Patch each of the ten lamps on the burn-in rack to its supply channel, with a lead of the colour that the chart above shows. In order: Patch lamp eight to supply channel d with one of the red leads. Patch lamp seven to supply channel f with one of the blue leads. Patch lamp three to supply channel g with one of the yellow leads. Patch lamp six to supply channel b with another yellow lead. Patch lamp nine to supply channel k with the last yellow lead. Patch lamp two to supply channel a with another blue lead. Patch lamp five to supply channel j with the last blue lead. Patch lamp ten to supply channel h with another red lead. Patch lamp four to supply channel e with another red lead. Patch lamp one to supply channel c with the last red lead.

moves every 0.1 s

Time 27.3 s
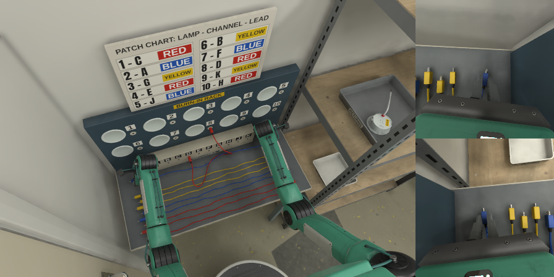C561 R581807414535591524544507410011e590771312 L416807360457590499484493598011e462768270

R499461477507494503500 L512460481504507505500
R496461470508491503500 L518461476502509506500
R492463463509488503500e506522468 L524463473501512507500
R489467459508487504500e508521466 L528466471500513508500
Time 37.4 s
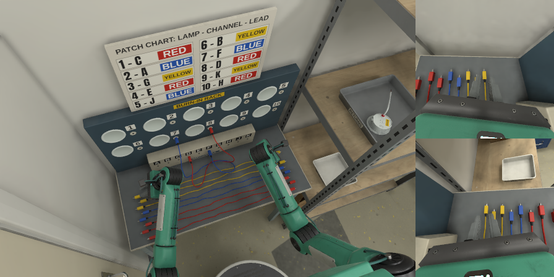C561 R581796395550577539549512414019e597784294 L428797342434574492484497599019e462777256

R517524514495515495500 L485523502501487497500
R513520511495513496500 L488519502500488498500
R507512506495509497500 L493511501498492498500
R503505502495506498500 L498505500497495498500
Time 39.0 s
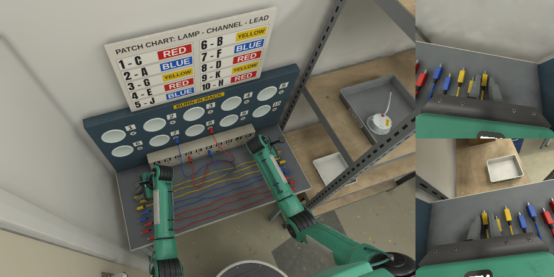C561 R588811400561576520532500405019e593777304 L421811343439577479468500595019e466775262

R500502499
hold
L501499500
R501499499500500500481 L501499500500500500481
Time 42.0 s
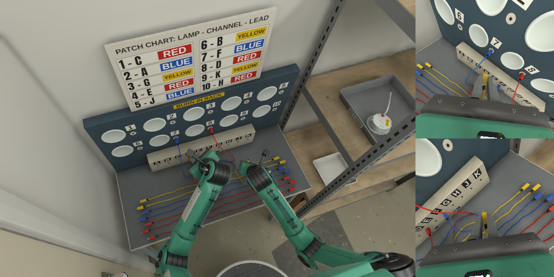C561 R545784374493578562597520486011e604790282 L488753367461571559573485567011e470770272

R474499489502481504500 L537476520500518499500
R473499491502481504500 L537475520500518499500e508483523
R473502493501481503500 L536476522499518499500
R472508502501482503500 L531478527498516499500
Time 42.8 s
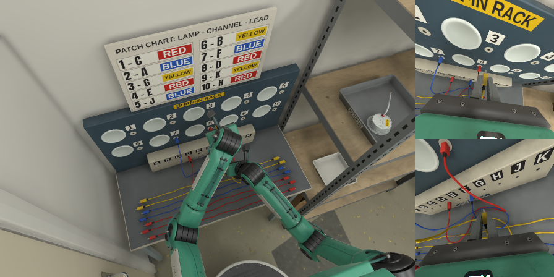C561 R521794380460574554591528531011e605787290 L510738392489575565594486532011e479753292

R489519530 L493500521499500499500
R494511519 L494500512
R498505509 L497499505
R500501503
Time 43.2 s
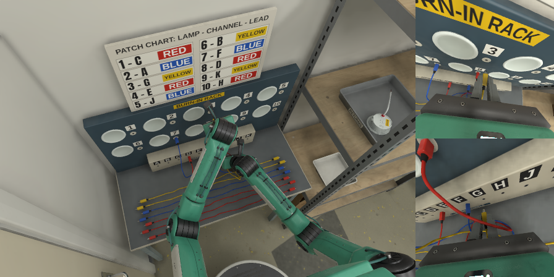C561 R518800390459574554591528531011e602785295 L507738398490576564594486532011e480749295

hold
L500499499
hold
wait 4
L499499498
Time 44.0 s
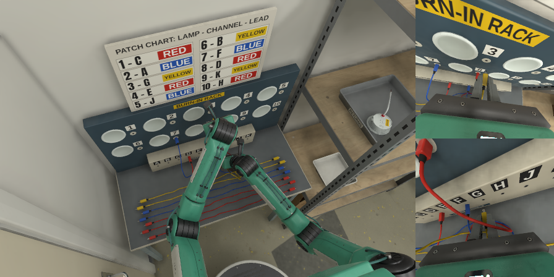C561 R518800390459574554591528531011e602785295 L507738398490576564594486532011e480749295

hold
hold
hold
R500499503 L499499502500500501500
R500499506 L497499505499500501500
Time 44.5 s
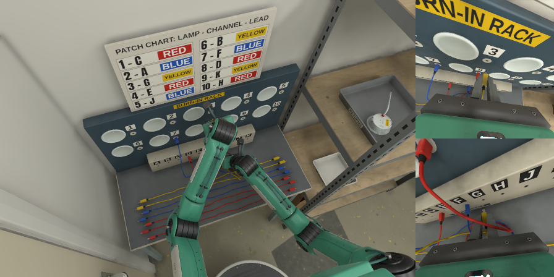C561 R518800390459574554591528531011e602785295 L507738398490576564594486532011e480749295

R499499509500500499500 L496499508
R499499509 L496499509
R498499508 L496499508
R498499506 L497499507
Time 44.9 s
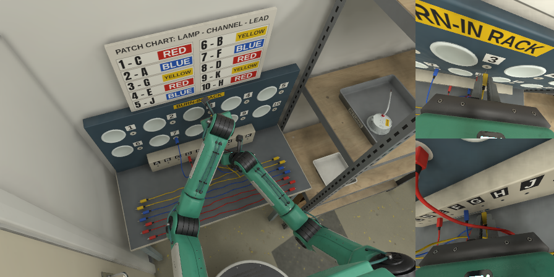C561 R517800395460574554591527531011e601783298 L505739403489577563594487532011e480746297

R498498506 L498499506
R498498506 L498498505
R498499506 L497499506
R498500508 L496499507
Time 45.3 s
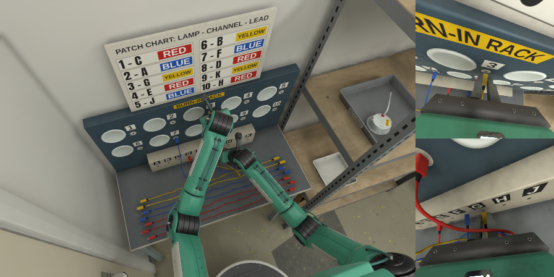C561 R516800397460574554591527531011e599781300 L504738405489577563594487532011e480745298

R497500509 L496499508
R497500510 L496499509
R498500508 L496499508
hold
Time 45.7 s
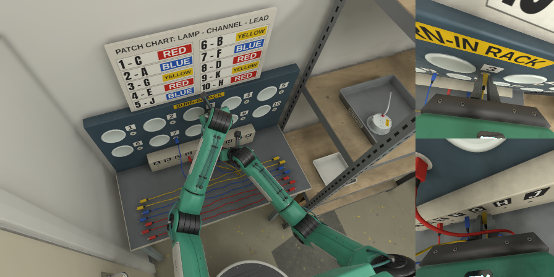C561 R516800398460575553591527531011e598780302 L504738407490578562594487532011e481743299

hold
R500500502 L498499501
R501500498 L499499498
L500499497
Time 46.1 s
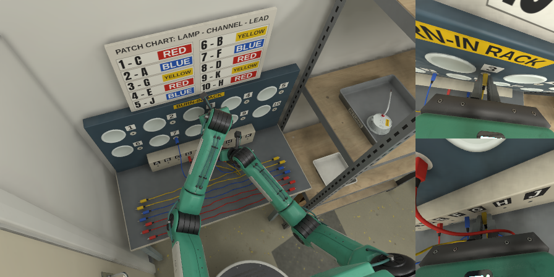C561 R516800398460574554591527531011e599781301 L504738407490577563594487532011e481744299

R501499498500500500514 L500499498500500501515
R501499499500500500509 L499499498500500500509
L500499499
R500499499
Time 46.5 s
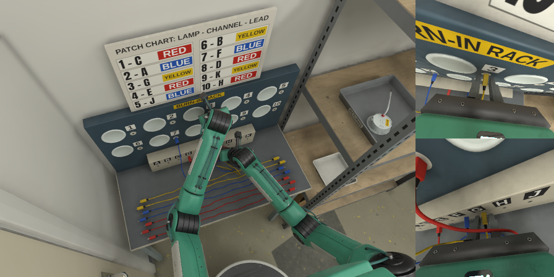C561 R516800398460574554591527531020e599781301 L503739407490577563594487532020e480744298

hold
hold
hold
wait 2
R502496497 L501496496
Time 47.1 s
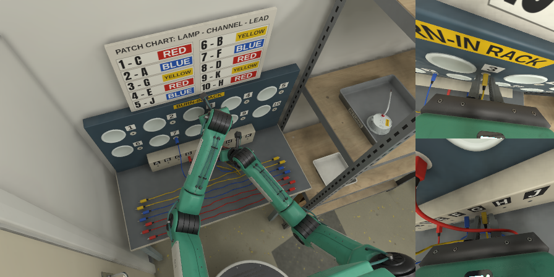C561 R516800398460574554591527531020e599781301 L504739407489577563594487532020e481744298

R504492492e506501501 L502493491
R509485481 L504491482501500500500
R513481470 L507491473502500501500e493510492
R515480461 L509495467504500501500
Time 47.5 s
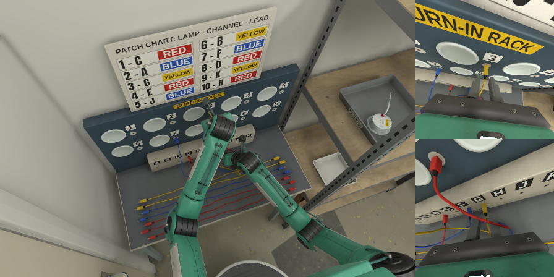C561 R520794389460574554591527531020e603784297 L506735398489575565594487531020e479747296

R515481456 L510500465504499501500
R516483455500501499500 L508504466504497502500
R518484458499503499500 L504505467504495502500
R522487468499508499500 L494509469503491503500
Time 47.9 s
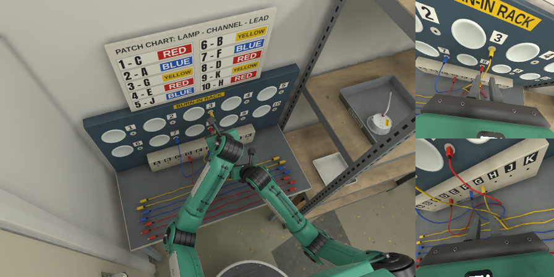C561 R528786371462574555592527528020e609789286 L509737384483571569592487536020e477756289

R524490479499513498500 L482513471501486504500
R524494492498516497500 L474518474500483505500
R523497501498518496500 L471522477499481506500e490511486
R523499506498519496500 L469524479498481506500e489509486
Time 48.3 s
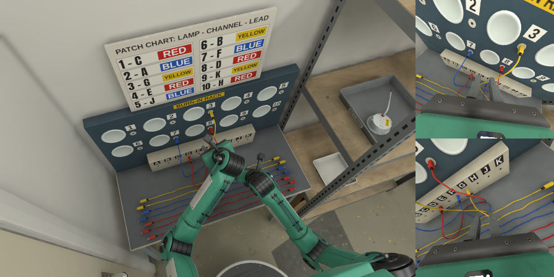C561 R538784368480577560597523504020e608791280 L497746373461568562581494558020e473763282

R523500507498519497500 L469525478498482506500e490510485
R523499508499519497500 L469526475498483506500
R523499508499518496500 L470526473499484505500
R523499508500518497500 L470526472500484504500
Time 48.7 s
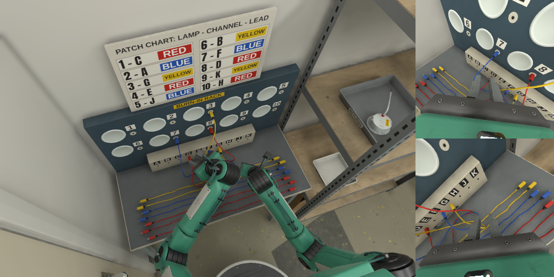C561 R547784372498579562596519480020e603790280 L486756364444566550567500575020e469768274

R523499508501518498500 L470526472500484503500
R523498509502517498500e497498506 L470526473501484502500e489512477
R523499509503516498500 L469526473502484501500
R524500509503516499500 L469526475503485500500
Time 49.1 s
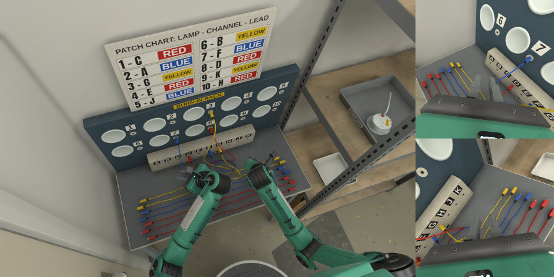C561 R558784376518576562587517454020e602789282 L470769351431563534544500590020e465774263

R524499509503516499503 L468526477503485498500
R524499509503515499500 L467526480504485496500
R523501510503515499500 L466527483504484496500e495508480
R523505511501516499500 L466527486504483495500e496506485
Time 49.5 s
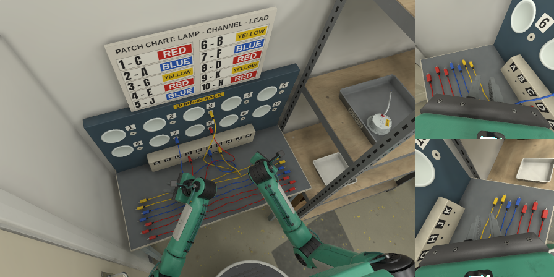C561 R569785381533574559574518435022e601789283 L456781342427566521522493597020e462779252

R522510513500516499503 L465527489503483494500
R521517513498517498496 L466527492502483494500
R521522513496517498500 L467527494501483494500
R520524513495517498500e493491517 L469527496499482494500
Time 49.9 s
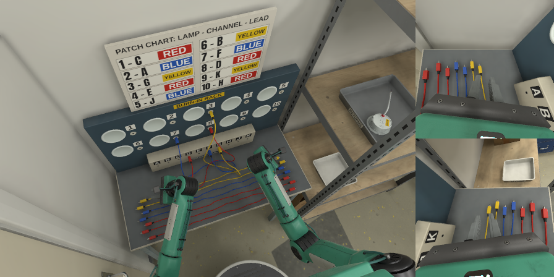C561 R578793387549575545555514418019e597787288 L440794339431572504495489599020e463781249

R518525512495517498500e492490519 L471526497498483495500
R515523510494516498500e490489520 L475522497497484496500
R511519507494514498500 L481519497496486496500
R507512504494510498500 L489511498495490496500
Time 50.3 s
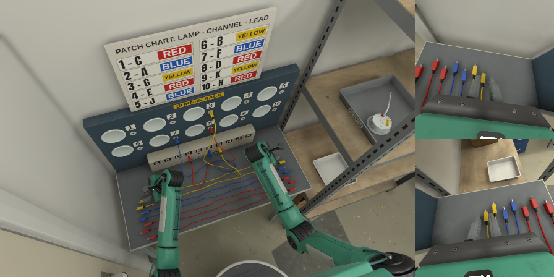C561 R583803391560576526535504406019e593782296 L430804338437576484472496596020e465779255

R503505501495506499500 L496505499496494497500
R501500500497503500500 L500500499497497499500
hold
R501499499
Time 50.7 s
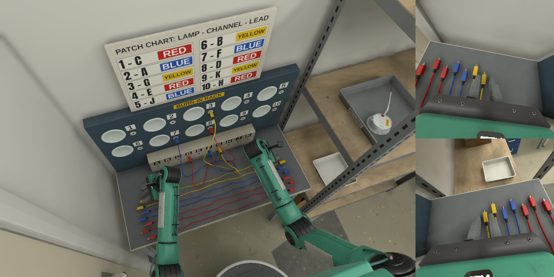C561 R583804392561577520531500405019e591780299 L430804338439576479467500595020e466777258

R501499499500500500500
R501500500
R503501501 L499502499
R505503501 L497504498
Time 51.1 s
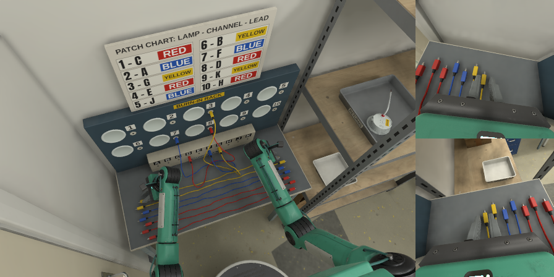C561 R584804392561577520531500405019e592780299 L429805338439576479468500595020e466778258

R505507500 L497506498501500500500
R504509500 L498508498
R503511500 L499511499
R502512500 L500512499
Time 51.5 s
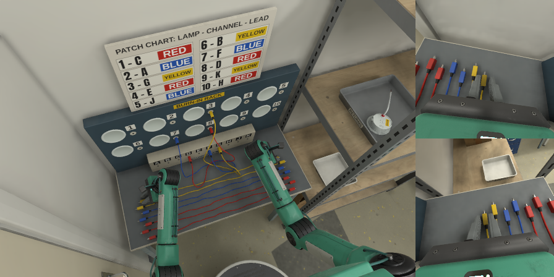C561 R585808392561577520531500405019e593781298 L428809338439576480468499595020e466778257

R501509499 L500509499
R500505499 L500505499
R500502499
hold
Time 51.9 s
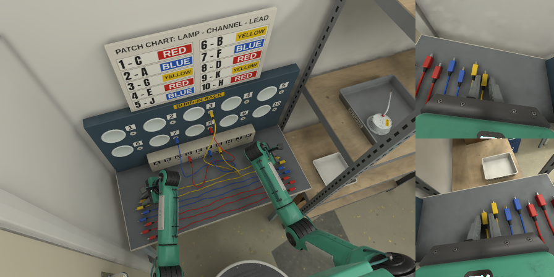C561 R585811392561577520531500405019e593781298 L428812338439576480468499595020e467779257

R501499499500500500481 L501499500500500499480
hold
hold
hold
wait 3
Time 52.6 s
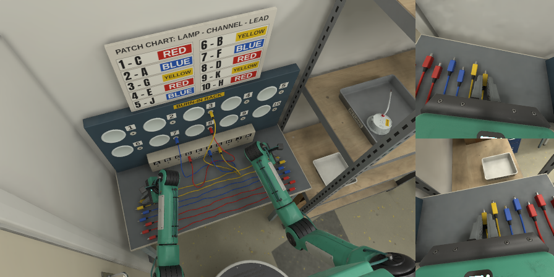C561 R586811392561577520531500405011e593781298 L428812338440577479468500595011e467779257

R500495499503498501500 L501494499502502502500e495499496
R500489499505496501500 L501487499504504503500
R499477497506494501500 L501476497505506503500
R497466495506493502500 L502467497505507504500
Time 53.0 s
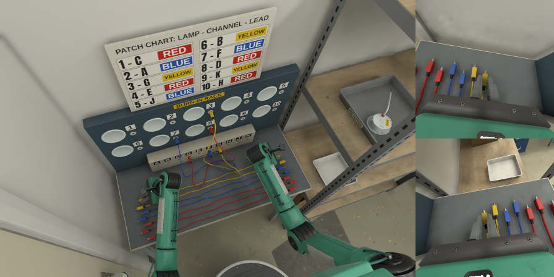C561 R585806392559576528536506407011e595783295 L428806338436576487473494596011e464779253

R487462490507490503500 L503462496503509505500
R476462485508487504500e502507486 L505462495501512506500
R469466480508485504500e501507484 L506465494498514507500
R465470479507484505500e499506483 L508469493496514507500
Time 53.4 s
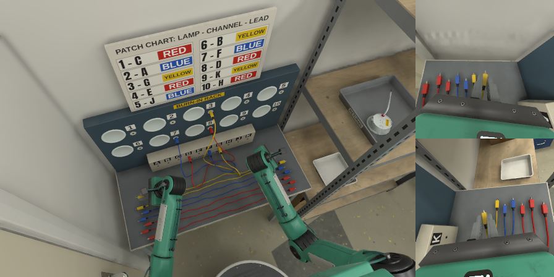C561 R574789385545575549555520419011e596786288 L431789336428569501494492599011e459779248

R461479479506484505500 L508476495493513506500
R459487480504484505500 L507483497491512505500
R458494481502485506500 L507488499489511504500
R457498482500486506500e494502490 L507490500488511504500
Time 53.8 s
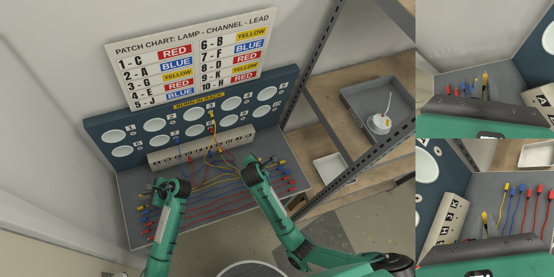C561 R556784376526575561570529434011e593788280 L434782335424565505512506599011e453777247

R457499482499486505500e500500500 L506492500488510503500
R457500482499486504500e501499505 L506493501489510502500
R457500483498487504500e497498504 L506492501490511501500
R457499483498487504500e499497510 L506492501490512500500
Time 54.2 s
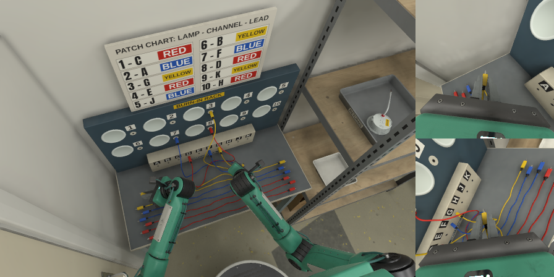C561 R536784369509577563580532449011e592788280 L436780335423564507528523593011e450774248

R457499483498486504500e498496510 L506492502491512499500e496496502
R458500484499486504500e499496511 L506492503493512499500
R458499483499486505500e500496513 L505491504494513498500
R458499483500485505500e497496508 L504491505495513497500
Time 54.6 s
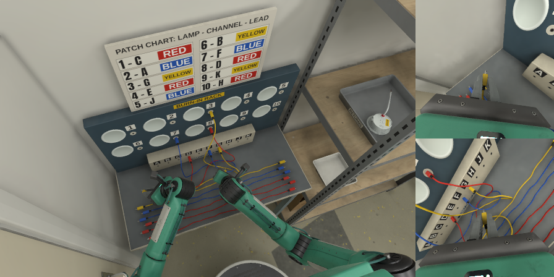C561 R517784362492578562587536466011e592786285 L438776337427567514546532583011e447772248

R458500484501484505500e493498501 L503492508497514495500
R457499483502484506500e493498501 L503492510498515494500
R457499483503484507500e500496511 L502491511499515494500
R457499484503484507500e503494515 L500490511500516494500
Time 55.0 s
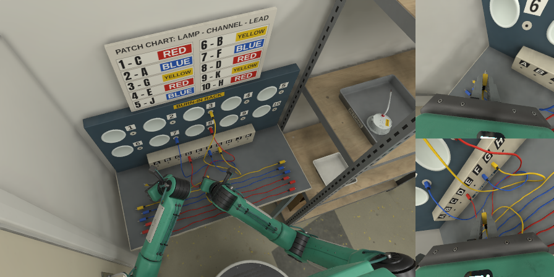C561 R499785355471574560589544489011e590785287 L440774343438574527566529569011e444770248

R458500484503484506500e499495510 L497490509500517494500
R457499483503484506500e495496505 L495489506501517494500
R513497501499505498500e501501499 L498499496501499500500 B500500500
Re505503498
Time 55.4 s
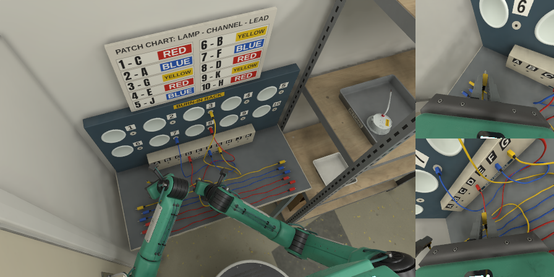C561 R496784354466573559588547493011e590784289 L442773344442575531570527566011e443769247

L497500497500499501500
R499500499
hold
L499499498500500500500e504503502
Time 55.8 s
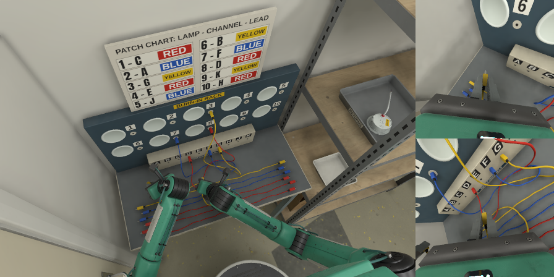C561 R496784354467574559588546493011e591785289 L441774344441575530570528566011e443770247

Le508506502
Le510507501
hold
hold
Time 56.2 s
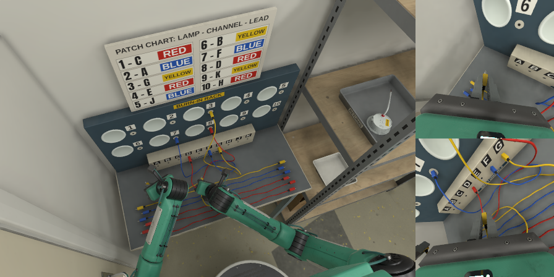C561 R495784354467574559589546493011e590784288 L441774343442575530570528566011e446772247

hold
hold
hold
hold
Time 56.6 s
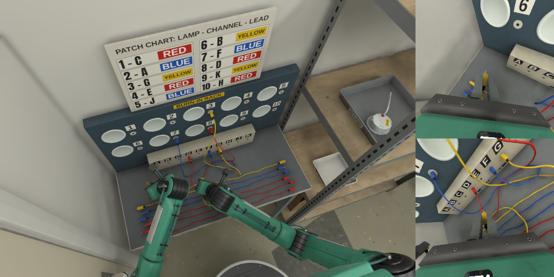C561 R495785354467574559589546493011e591785289 L441774344441575530570528566011e446772248

Le507504501
Le521513502
Le534520503
Le539521503
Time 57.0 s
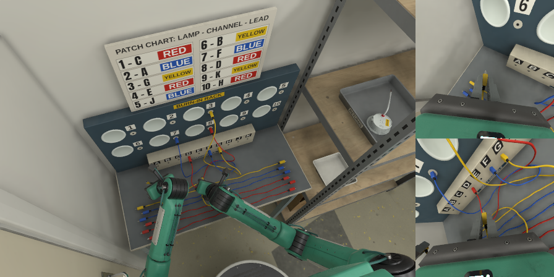C561 R495785354467574559589546493011e591785289 L441774344442575531570527566011e454777248

Le540518504
Le542516506
Le543514507
Le544511508
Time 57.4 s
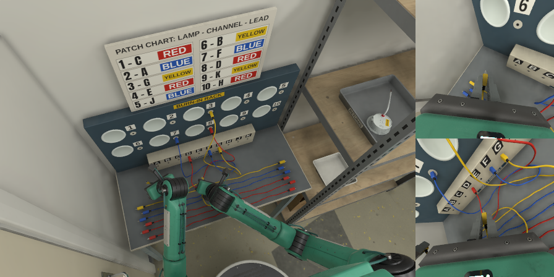C561 R495785354467574559589546493011e591785289 L441774344442575531570527566011e472784250

Le545507508
L501499499e534504507
Le515501504
hold
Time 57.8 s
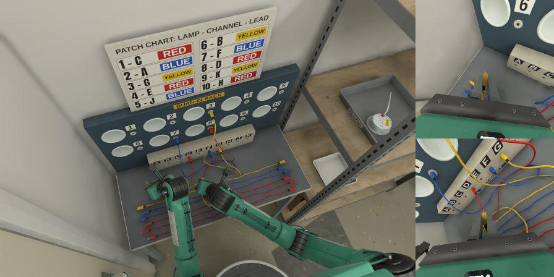C561 R495785354467574559589546493011e591785289 L441774344442575530570528566011e486786252

hold
hold
R493499496501497501500 L500496501500503499500
R485498493502494503500 L498494502500506498500
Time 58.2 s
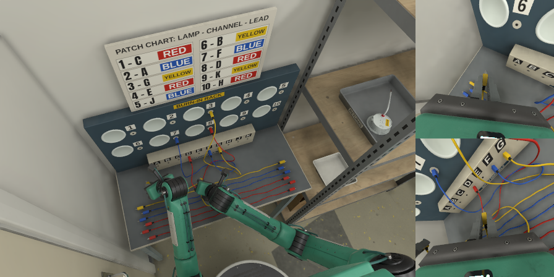C561 R493785353464573559588547496011e591784289 L441773344443576532572527564011e486786253

R478497491502492504500 L496492503501508497500
R474498489502490505500 L496492504501510496500
R467500490503488505500 L498492507501514496500
R462504494503486506500e493494510 L499493512502517496500
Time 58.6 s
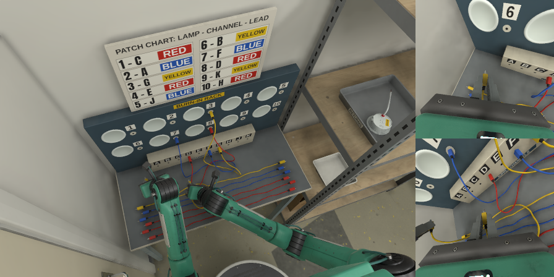C561 R480785349451568554584552511011e588784288 L439771347454578542584522550011e482785253

R458510505503486506500e491490517 L497494522504517496500
R459516517502487505500 L494496533504516497500
R468520530501491504500 L491499540504511498500
R478522538501496503500 L488501542505506498500
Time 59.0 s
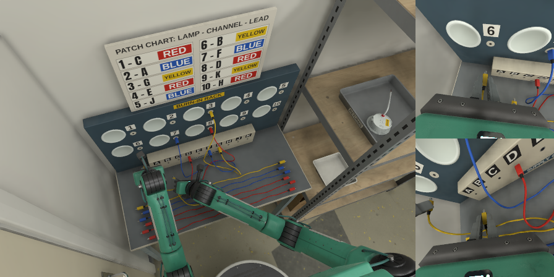C561 R465791357439563548579557525011e582778296 L436770359467578553593516534011e476781258

R486520536 L490501537504503499500
R491515530 L492500529503502500500
R496509519 L496499518
R499504509500500500500 L498499508
